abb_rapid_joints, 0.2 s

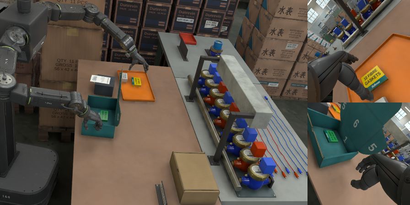R joints 58 78 -72 101 92 -42 -18, 499 -350 967, 0 0 -100, 81 59 0, 30, tips 12 18 104, 17 61 105, 3 61 105, -10 61 103, -24 63 92. L joints 83 49 -104 75 59 -44 56, 649 330 941, 0 0 -100, -98 -19 0, 81, tips 13 15 101, 18 -90 104, 3 -94 103, -10 -95 99, -24 -92 83. Torso joints 792. Base. Camera 713 -1676 2053, 3 83 -55, 98 8 18
T_ROB_R: MoveAbsJ [58.0,77.6,-72.3,101.3,91.8,-42.0,-18.3], vmax, fine, tool0;
T_ROB_R: g_MoveTo 30.1;
T_ROB_R: Set_thumb [12.4,18.1,104.3];
T_ROB_R: Set_index [17.4,60.5,105.3];
T_ROB_R: Set_middle [3.3,61.0,105.2];
T_ROB_R: Set_ring [-10.3,61.1,102.5];
T_ROB_R: Set_little [-23.5,62.7,91.9];
T_ROB_L: MoveAbsJ [82.9,48.8,-104.0,75.1,58.5,-43.8,55.9], vmax, fine, tool0;
T_ROB_L: g_MoveTo 80.6;
T_ROB_L: Set_thumb [12.9,15.1,100.9];
T_ROB_L: Set_index [17.6,-90.3,103.7];
T_ROB_L: Set_middle [3.3,-94.0,103.0];
T_ROB_L: Set_ring [-10.3,-94.5,99.3];
T_ROB_L: Set_little [-23.5,-91.9,82.9];
Set_torso [792.1];
Set_base [0.0,0.0,0.0];

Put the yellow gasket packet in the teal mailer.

T_ROB_R: g_MoveTo 29.9;
T_ROB_R: Set_thumb [12.5,17.5,104.5];
T_ROB_R: Set_index [17.4,61.1,105.9];
T_ROB_R: Set_middle [3.6,60.7,105.3];
T_ROB_R: Set_ring [-10.2,61.1,102.5];
T_ROB_R: Set_little [-23.5,62.8,91.9];
T_ROB_L: MoveAbsJ [82.5,48.6,-104.0,74.7,58.2,-43.4,56.1], vmax, fine, tool0;
T_ROB_L: Set_thumb [12.9,12.1,102.4];
T_ROB_L: Set_index [17.8,-88.9,103.6];
T_ROB_L: Set_middle [3.3,-91.1,104.5];
T_ROB_L: Set_ring [-10.3,-92.5,100.8];
T_ROB_L: Set_little [-23.5,-89.4,84.4];
Set_base [0.1,-0.1,0.0];
